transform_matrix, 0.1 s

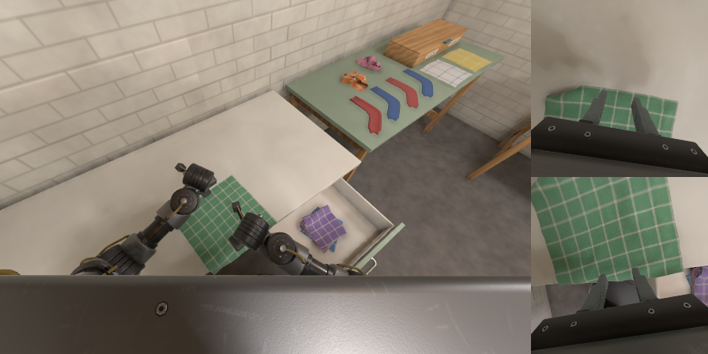R 325 77 875, 23 19 -95, 65 -76 0, 44. L 505 260 873, 30 27 -91, 67 -74 0, 44. Base. Head 0 57. Camera 120 0 1571, 54 0 -84, 0 -100 0
right matrix: 0.722 0.653 0.229 0.325 0.624 -0.757 0.192 0.077 0.299 0.004 -0.954 0.875; gripper: 0.044
left matrix: 0.679 0.670 0.300 0.505 0.613 -0.742 0.271 0.260 0.404 0.000 -0.915 0.873; gripper: 0.044
base: 0.000 0.000 0.000
head: 0.002 0.999

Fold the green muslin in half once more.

right matrix: 0.727 0.653 0.212 0.321 0.627 -0.757 0.184 0.084 0.281 -0.001 -0.960 0.856
left matrix: 0.677 0.677 0.290 0.506 0.622 -0.736 0.265 0.261 0.393 0.001 -0.920 0.854; gripper: 0.041
base: 0.000 0.000 -0.001
